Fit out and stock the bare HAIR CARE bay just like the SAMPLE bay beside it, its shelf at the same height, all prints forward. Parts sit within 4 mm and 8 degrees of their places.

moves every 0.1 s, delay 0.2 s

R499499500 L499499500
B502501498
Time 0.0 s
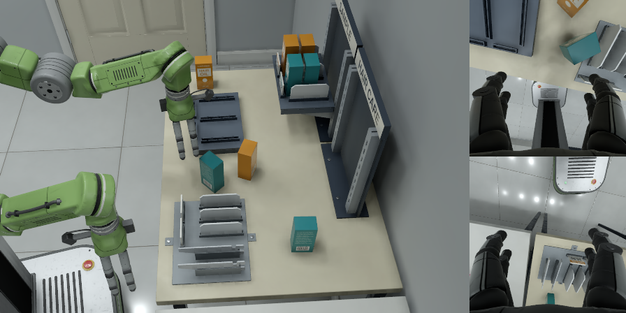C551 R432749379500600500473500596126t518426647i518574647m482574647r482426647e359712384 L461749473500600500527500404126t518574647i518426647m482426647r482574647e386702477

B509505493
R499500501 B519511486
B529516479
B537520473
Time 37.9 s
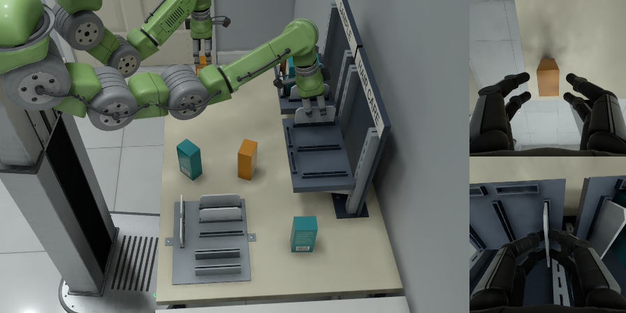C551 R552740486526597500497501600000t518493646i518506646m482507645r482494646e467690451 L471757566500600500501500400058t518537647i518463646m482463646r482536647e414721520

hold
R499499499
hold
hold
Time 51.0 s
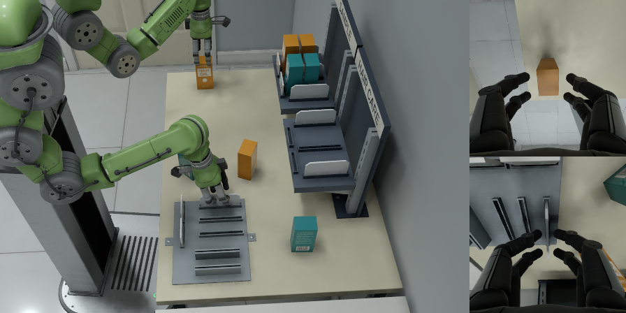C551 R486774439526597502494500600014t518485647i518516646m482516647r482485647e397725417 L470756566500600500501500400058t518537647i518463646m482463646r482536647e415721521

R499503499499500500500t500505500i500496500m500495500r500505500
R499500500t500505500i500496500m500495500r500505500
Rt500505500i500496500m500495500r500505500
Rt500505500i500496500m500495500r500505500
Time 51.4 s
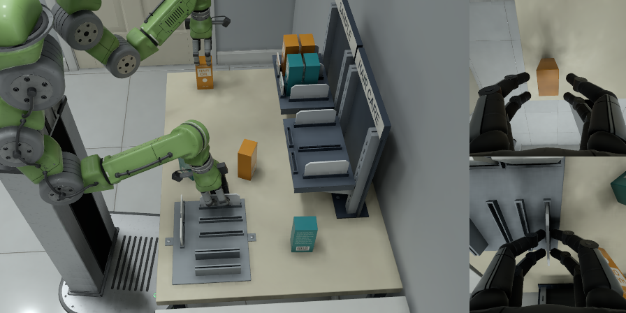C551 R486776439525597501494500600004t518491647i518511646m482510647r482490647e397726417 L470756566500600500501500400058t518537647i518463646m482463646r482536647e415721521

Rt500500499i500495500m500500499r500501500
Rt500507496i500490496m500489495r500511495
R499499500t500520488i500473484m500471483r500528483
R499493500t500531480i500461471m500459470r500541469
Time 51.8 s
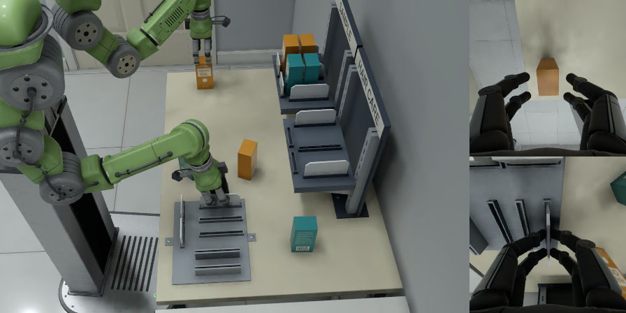C551 R486776439525597501494500600001t518492647i518509647m482509647r482492647e397726417 L470756566500600500501500400058t518537647i518463646m482463646r482536647e415721521

R500485500t500532478i500459467m500457466r500543465
R503472501
R507461504
R514454508
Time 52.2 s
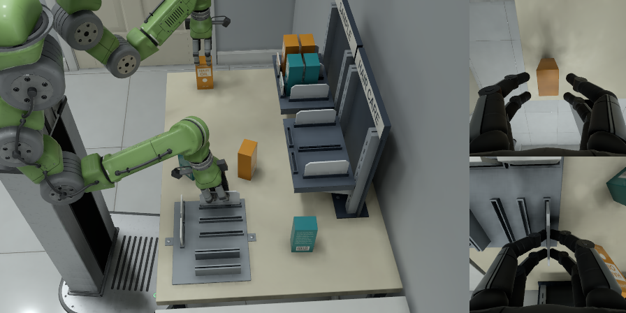C551 R486772440525597501494500600000t518495646i518508646m482507646r482494646e397725417 L470756566500600500501500400058t518537647i518463646m482463646r482536647e415721521

R522452511
R530454514
R535457515
R539461516
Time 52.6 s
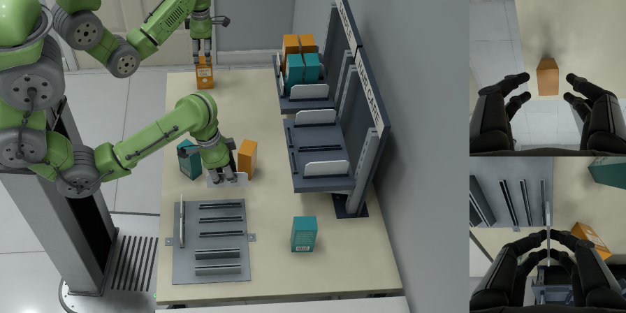C551 R495752444526597501494500600000t518495646i518508646m482507646r482494646e411721422 L470756566500600500501500400058t518537647i518463646m482463646r482536647e415721521

R542465516
R545469516501500499500
R547474516
R549479517
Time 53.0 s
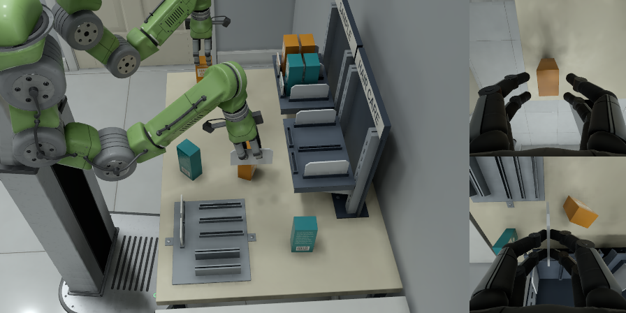C551 R510739450525597501494501600000t518495646i518508646m482507646r482494646e427715427 L471757566500600500501500400058t518537647i518463646m482463646r482536647e414721521

R551485517
R552492518
R552498517
R549506514
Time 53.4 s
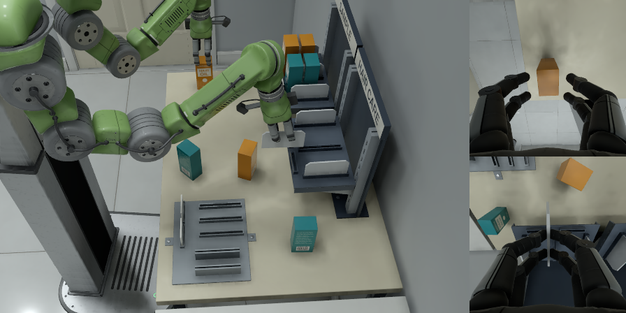C551 R530731457525597501494500600000t518495646i518508646m482507646r482494646e447706434 L470756566500600500501500400058t518537647i518463646m482463646r482536647e414721520

R544512509500500498500
R532513505
R519509501
R507506499
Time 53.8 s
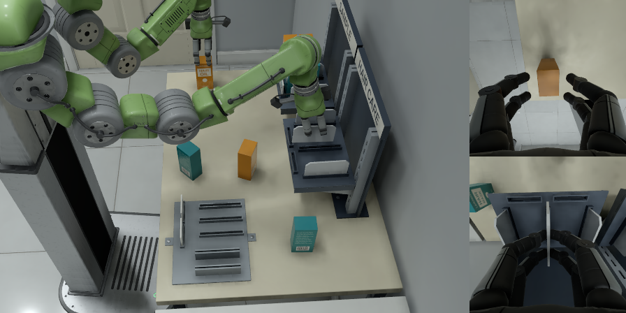C551 R551735463525597501494501600000t518495646i518508646m482507646r482494646e465696439 L471757566500600500501500400058t518537647i518463646m482463646r482536647e414721520

hold
R499500499
hold
hold
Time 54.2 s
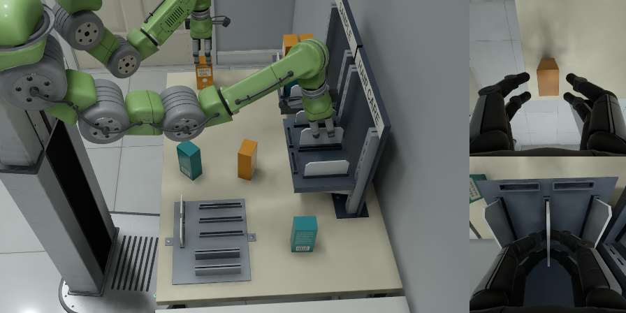C551 R554736463526597501494500600000t518495646i518508646m482507646r482494646e466695439 L470756566500600500501500400058t518537647i518463646m482463646r482536647e414721520

hold
hold
hold
R498503498501499500500
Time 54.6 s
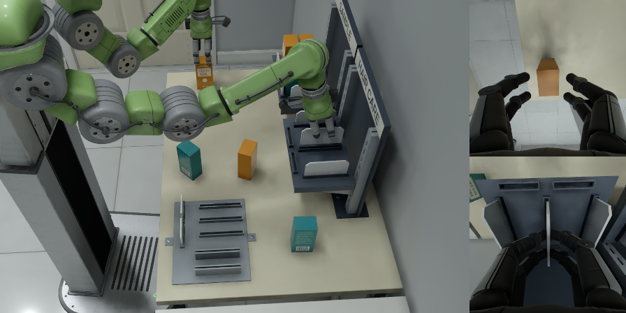C551 R554736463526596501494500600000t518495646i518508646m482507646r482494646e466695439 L471757566500600500501500400058t518537647i518463646m482463646r482536647e414721520

R498507497
R498510497501499500500
R498510499
R497509499
R496506499t500530480i500459467
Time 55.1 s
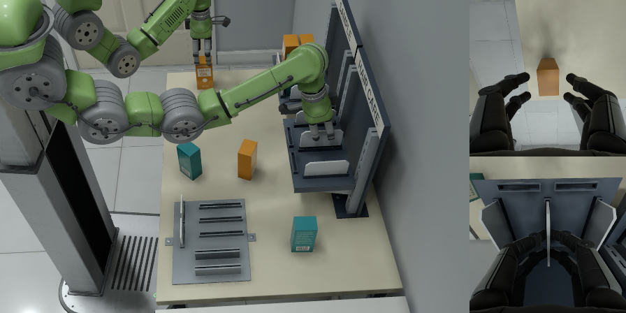C551 R554739463526596502493499600000t518495646i518508646m482507646r482494646e466697439 L470757566500600500501500400058t518537647i518463646m482463646r482536647e414721520

R496503499
hold
hold
hold
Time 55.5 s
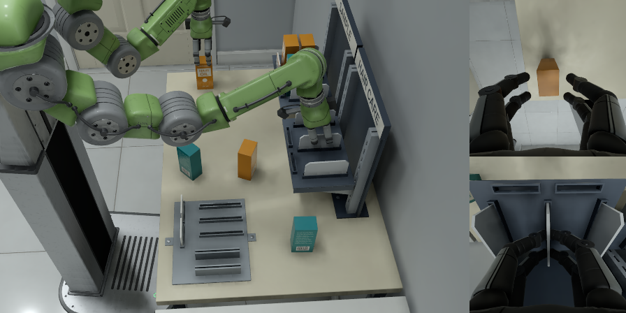C551 R553742463526596503493499600000t518495646i518508646m482507646r482494646e464698438 L471757566500600500501500400058t518537647i518463646m482463646r482536647e414721520

hold
Rt500525485i500465475m500464475r500535475
R499499499t500510496i500485493m500484493r500515493
Rt500499500i500500501m500500501r500500501
Ri500501500m500501500r500499500
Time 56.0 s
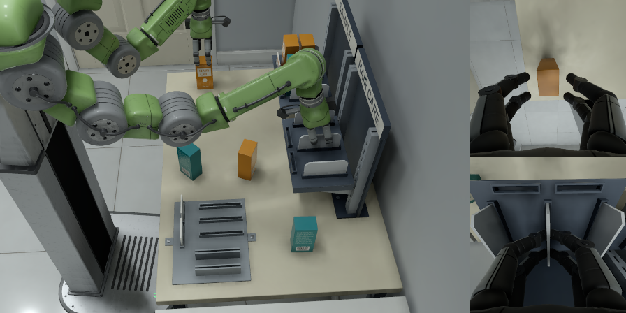C551 R553742463526596503493499600000t518495646i518508646m482507646r482494646e464698438 L471757566500600500501500400058t518537647i518463646m482463646r482536647e414721520

R499499499t500499499i500501499m500501499r500499499
Rt500499499i500502499m500501499r500499499
Rt500495499i500504499m500504499r500495499
R499498499t500489500i500510500m500511500r500488500
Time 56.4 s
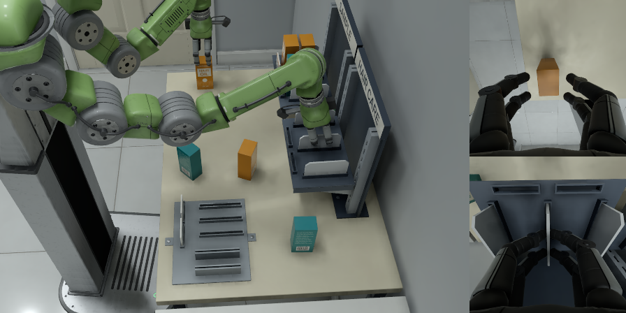C551 R553742463526596503493499600002t518492646i518510646m482510647r482492647e464698438 L470757566500600500501500400058t518537647i518463646m482463646r482536647e414721520

R499493499i500508500m500509500r500490500
R498486499500501500500t500494501i500505501m500506501
R495479499500506500500
R489476498500512500500
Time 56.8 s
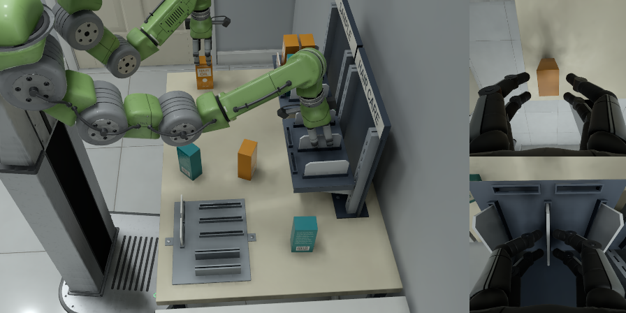C551 R553741463526596503493499600020t518482646i518518646m482518646r482482646e465698438 L470757566500600500501500400058t518537647i518463646m482463646r482536647e414721520

R474479495500520500500
R458485492500527500500
R447495490500530501500
R443504490500530501500
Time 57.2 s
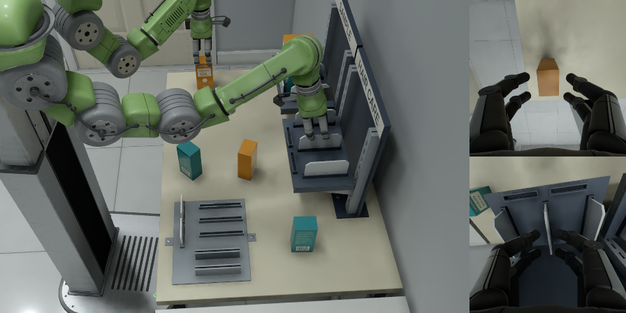C551 R546732461527596498513499599022t518481647i518519647m482520647r482481646e459700439 L471757566500600500501500400058t518537647i518463646m482463646r482536647e414721520

R445514490499529502500
R447521490499528502500
R449526489500527502500
R450528487500526501500e462517488
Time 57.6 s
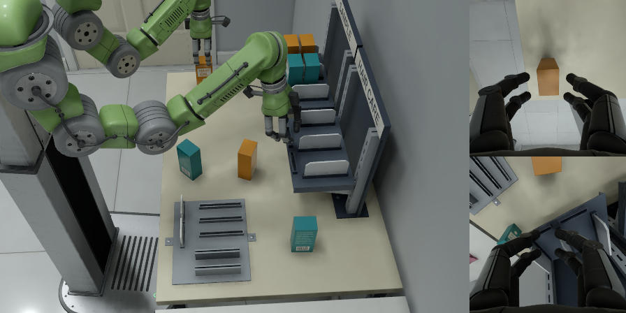C551 R524734457523596487552499585022t518481647i518519647m482519647r482481646e444708437 L470756566500600500501500400058t518537647i518463646m482463646r482536647e414721520

R450528485500524501500
R450528483500524501500
R451527481500523501500
R451526479500522501500
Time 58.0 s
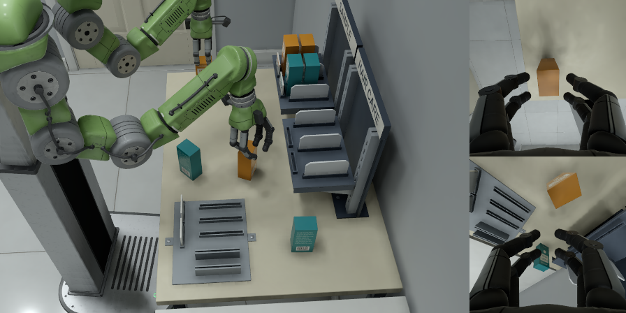C551 R504745452517597481578499562022t518481647i518519647m482519647r482481646e428716431 L471757566500600500501500400058t518537647i518463646m482463646r482536647e414721521

R452525477500520501500
R452525477500519502500
R452525478500518502500
R452526480500517501500
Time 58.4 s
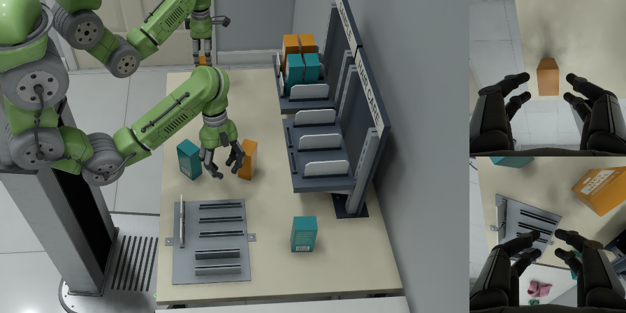C551 R485755444510597477593499536022t518481647i518519647m482519647r482481646e412722423 L470756566500600500501500400058t518537647i518463646m482463646r482536647e414721521

R456527483500515500500
R461528486499513501500
R473522491499510501500
R483516496500506501500
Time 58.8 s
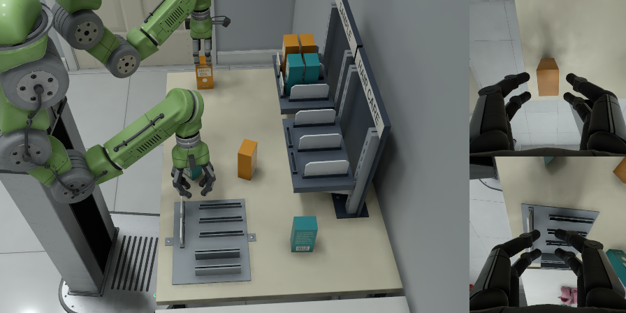C551 R468765437505597476599499516022t518481647i518519647m482519647r482481646e400725417 L470756566500600500501500400058t518537647i518463646m482463646r482536647e414721521

R492508498
hold
R499500500500500500500
hold
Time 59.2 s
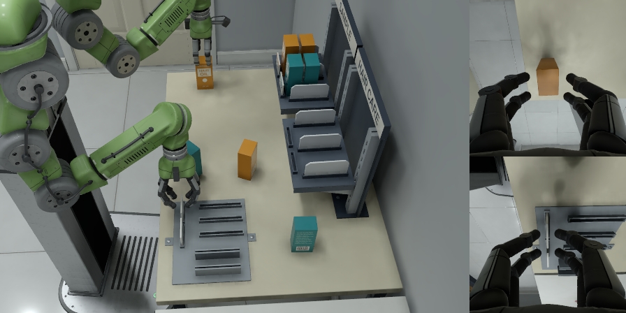C551 R460772434502597476600500507022t518481647i518519647m482519647r482481646e393726413 L470756566500600500501500400058t518537647i518463646m482463646r482536647e414721521

hold
hold
R500508499500501500500t500505500i500495500m500494500r500504500
R500515499
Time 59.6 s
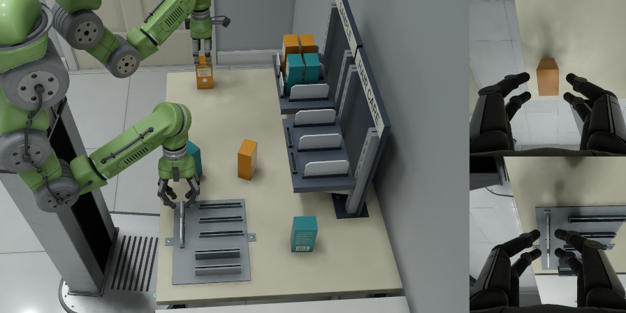C551 R460772434501597475600500507022t518481647i518519647m482519647r482481646e393726413 L470756566500600500501500400058t518537647i518463646m482463646r482536647e414721521

R500518500t500505500i500495500m500494500r500504500
R499515501t500505500i500495500m500494500r500504500
R499509500t500505500i500495500m500494500r500504500
Rt500505500i500495500m500494500r500504500
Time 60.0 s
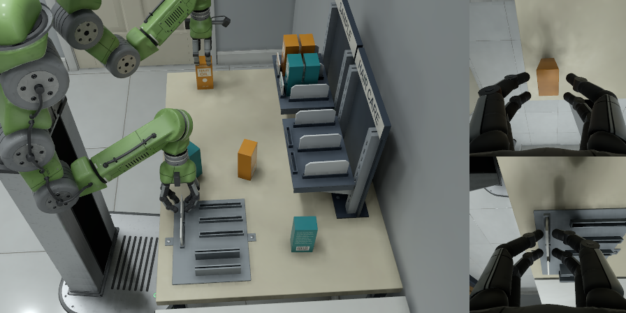C551 R460778434501597475600500506012t518486647i518514647m482514647r482484646e393727413 L470756566500600500501500400058t518537647i518463646m482463646r482536647e414721521

Rt500505500i500494500m500494499r500505500
Rt500505500i500494500m500495499
Rt500500499i500499499m500499499r500505500
Rt500502499i500497499m500497499r500501500
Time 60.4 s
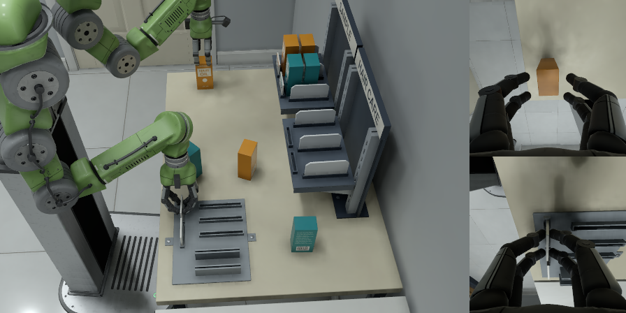C551 R460779434501597475600500506001t518492647i518509648m482508647r482490647e393728413 L470756566500600500501500400058t518537647i518463646m482463646r482536647e414721521

Rt500515493i500479489m500480490r500518491
R499499500t500527485i500464476m500464476r500533478
R499493500t500533477i500455464m500456464r500543466
R500487500r500541468
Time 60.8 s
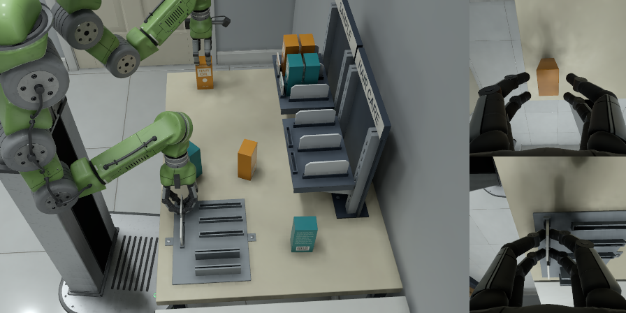C551 R460779434501597475600500506000t518493647i518507647m482506646r482492646e392728413 L470756566500600500501500400058t518537647i518463646m482463646r482536647e414721521

R505484500m500458466
R513485501
R527486504t500531479
R541486506
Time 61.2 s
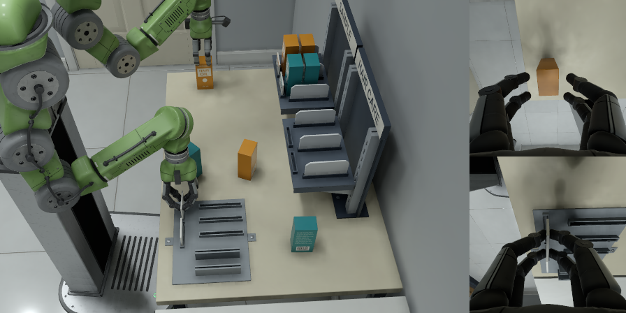C551 R462774434501597476600500506000t518494646i518507646m482505646r482492645e393727413 L470756566500600500501500400058t518537647i518463646m482463646r482536647e414721521

R549484508
R552481509
R552478509e549486520 Le500501500
R550475509
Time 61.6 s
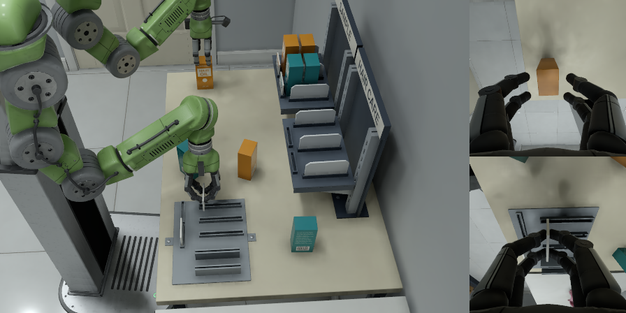C551 R481767438501597475600501506000t518494646i518507646m482505646r482492645e413726423 L470756566500600500501500400058t518537647i518463646m482463646r482536647e414721521

R548473510
R547472510
R547470510
R547468511
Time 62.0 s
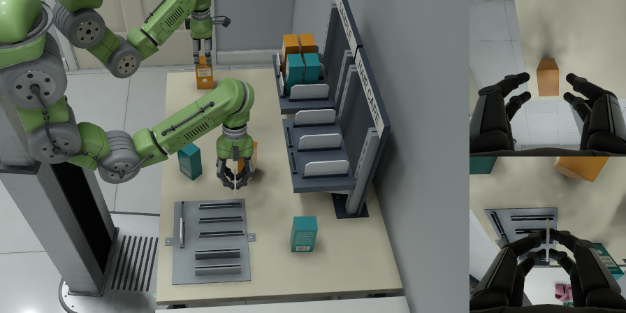C551 R499759442501597475600501506000t518494646i518507646m482505646r482492645e428720429 L471757566500600500501500400058t518537647i518463646m482463646r482536647e414721521

R546469512
R545469512
R543473511
R540477510
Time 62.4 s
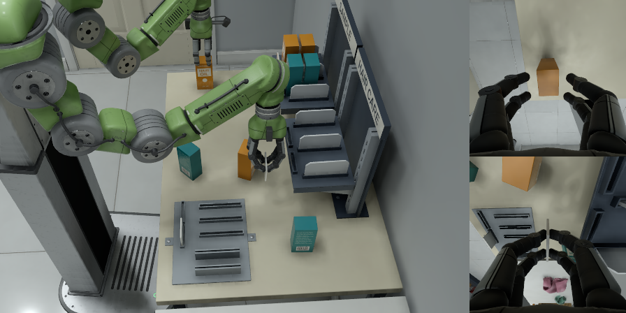C551 R521745447500597475600501506000t518494646i518507646m482505646r482492645e452707437 L471757566500600500501500400058t518537647i518463646m482463646r482536647e414721520

R530487507
R519496504
R508501501
hold
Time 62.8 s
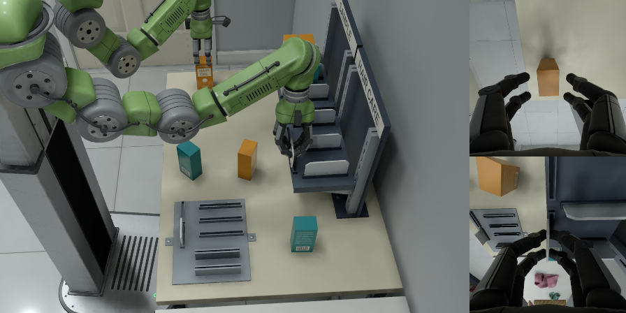C551 R534739451500597475600501506000t518494646i518507646m482505646r482492645e463699441 L471757566500600500501500400058t518537647i518463646m482463646r482536647e414721520

hold
hold
R498500499500500499500
hold
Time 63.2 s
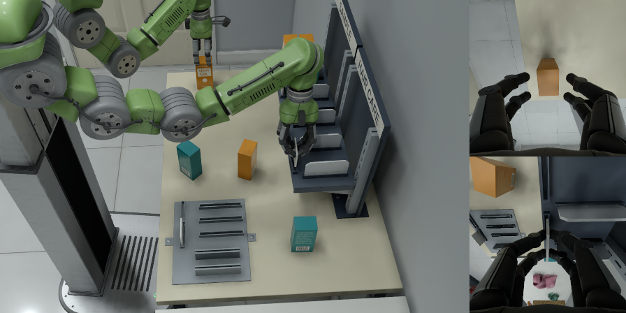C551 R536739451501597475600500506000t518494646i518507646m482505646r482492645e464698441 L470756566500600500501500400058t518537647i518463646m482463646r482536647e414721520

hold
hold
R498502499501498500500
R498504499502496500500
R498507499501496500500
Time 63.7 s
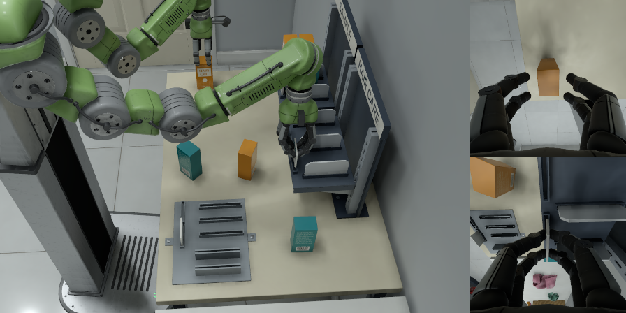C551 R536740451502597475600500506000t518494646i518507646m482505646r482492645e464699441 L471757566500600500501500400058t518537647i518463646m482463646r482536647e414721520

R499508499501498499500
R499510500
R499509499
R499505500500499500500
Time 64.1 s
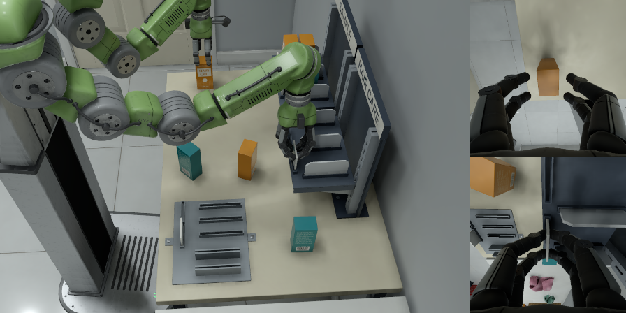C551 R535743451503597477599499510000t518494646i518507646m482505646r482492645e463701440 L470757566500600500501500400058t518537647i518463646m482463646r482536647e414721520

hold
hold
R498499499
hold
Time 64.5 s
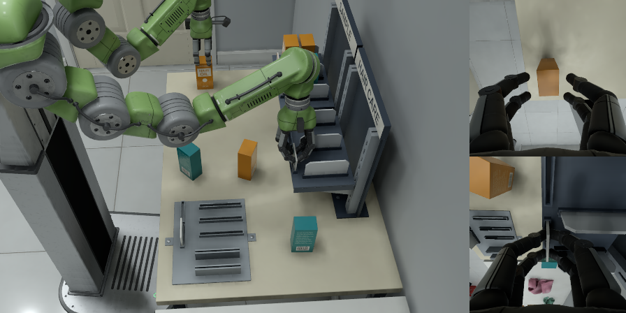C551 R536745451503597477599499511000t518494646i518507646m482505646r482492645e462701440 L471757566500600500501500400058t518537647i518463646m482463646r482536647e414721520

hold
R499499498t500524485i500464475m500466476r500533478
Rt500509496i500486494m500487494r500512495
Rt500499500i500500501m500500501r500499500
Rt500499500i500501500m500501500
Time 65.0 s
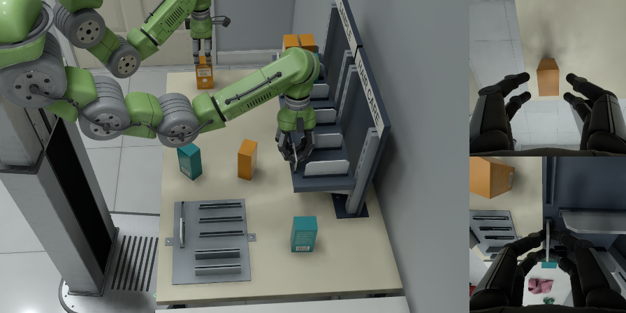C551 R535745451503597477599499511000t518494646i518507647m482506646r482492646e462702440 L470757566500600500501500400058t518537647i518463646m482463646r482536647e414721520

Rt500499499i500501499m500501499r500499499
Rt500499499i500502499m500502499r500499499
Rt500495499i500506499m500507499r500495499
R499498498t500489500i500511499m500513500r500489500
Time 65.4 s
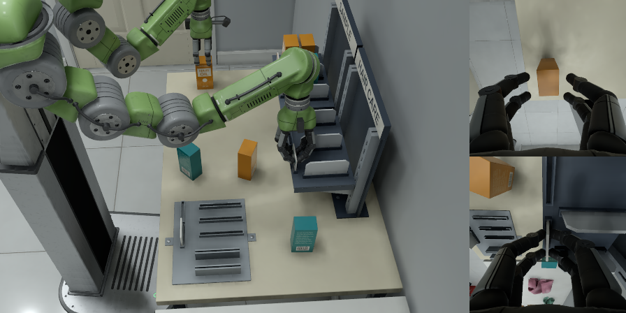C551 R535745451503597477599499511003t518491646i518510647m482508646r482489646e462702440 L470757566500600500501500400058t518537647i518463646m482463646r482536647e414721520

R499493498t500491501i500509500m500510501r500491501
R498487499i500505501m500506501r500496502
R495480499r500500501
R490476497500501500500
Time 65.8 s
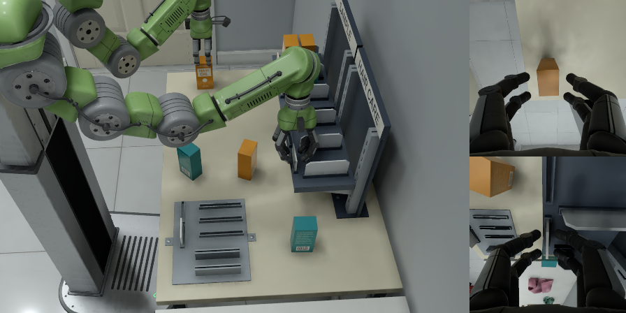C551 R536743451503597477599499511022t518481647i518519646m482519647r482480646e463701440 L471757566500600500501500400058t518537647i518463646m482463646r482536647e414721520

R477480492
R463488487
R452501483
R449511481499501501500
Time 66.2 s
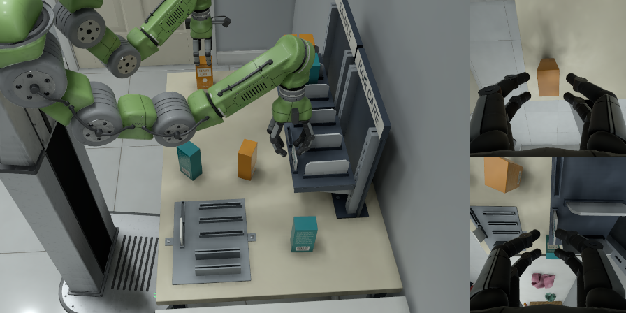C551 R528735448504597477599498510022t518481647i518519647m482519647r482481647e456700438 L471757566500600500501500400058t518537647i518463646m482463646r482536647e414721520

R450520480
R452524480
R454527479499501501500
R455527478499502501500
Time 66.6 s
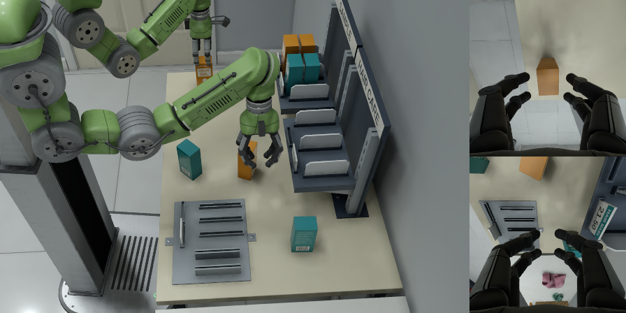C551 R508741441504597477600498510022t518481647i518519647m482519647r482481647e437707431 L470756566500600500501500400058t518537647i518463646m482463646r482536647e414721521

R454527476
R454525476
R454525475500501501500
R454525475
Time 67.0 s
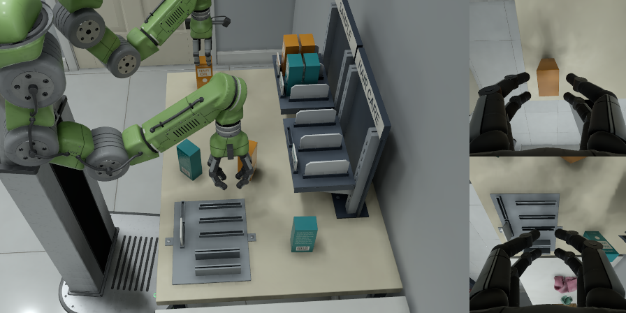C551 R490752432503597476600499508022t518481647i518519647m482519647r482481647e418716424 L471757566500600500501500400058t518537647i518463646m482463646r482536647e415721521

R455525475
R457526476499501501500
R461527478
R466526481
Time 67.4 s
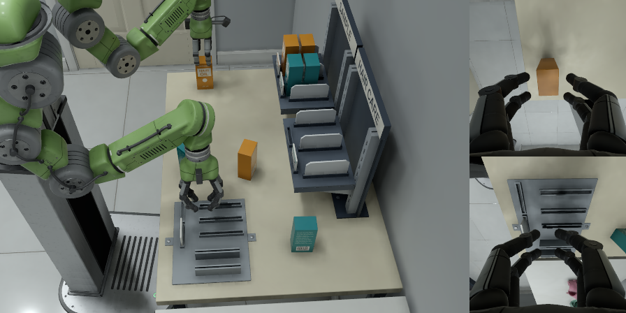C551 R472762422503597476600499507022t518481647i518519647m482519647r482481647e398722418 L470756566500600500501500400058t518537647i518463646m482463646r482536647e415721521

R476522487
R485515492
R494508497
hold
